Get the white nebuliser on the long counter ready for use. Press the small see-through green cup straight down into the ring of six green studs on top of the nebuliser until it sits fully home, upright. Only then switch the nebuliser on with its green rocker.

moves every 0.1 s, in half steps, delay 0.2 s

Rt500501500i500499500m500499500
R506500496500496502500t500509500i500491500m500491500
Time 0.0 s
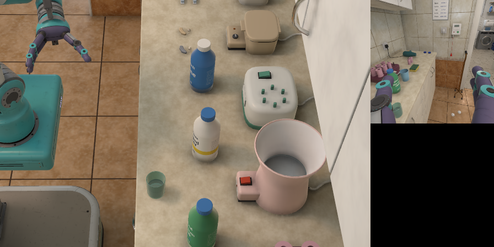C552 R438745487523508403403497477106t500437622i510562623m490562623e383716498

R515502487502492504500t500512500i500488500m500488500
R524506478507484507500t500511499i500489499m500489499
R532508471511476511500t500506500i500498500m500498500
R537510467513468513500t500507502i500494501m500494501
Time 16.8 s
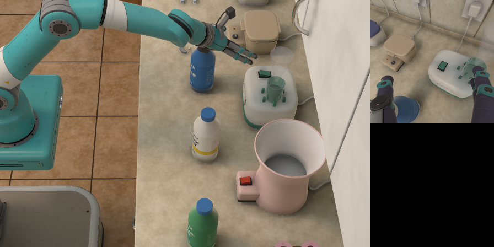C552 R541778537567562542553500415106t500436622i510563624m490563623e439732510

hold
hold
hold
hold
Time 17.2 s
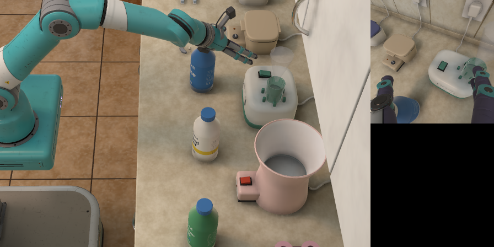C552 R541778537567562542553500415106t500436622i510563624m490563623e439732510

hold
hold
hold
hold
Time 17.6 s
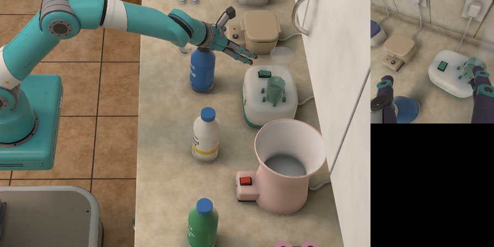C552 R541778537567562542553500415106t500436622i510563624m490563623e439732510

hold
hold
hold
hold
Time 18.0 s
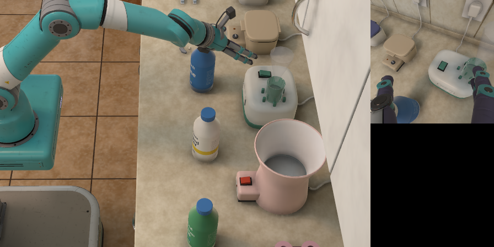C552 R541778537567562542553500415106t500436622i510563624m490563623e439732510

done
